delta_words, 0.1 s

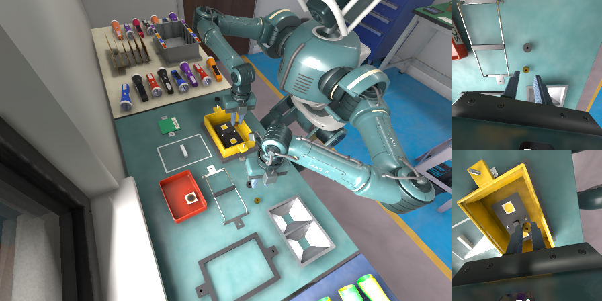R 75 605 595, -1 100 0, 97 0 25, 18. L 138 589 317, 0 100 0, 98 0 19, 30. Base. Camera 690, 4 80 60, 100 -5 0

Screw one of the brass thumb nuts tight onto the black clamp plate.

R left 1 tipaway 0 close 17 L right 5 down 34 near 16 ccw 4 B500500500
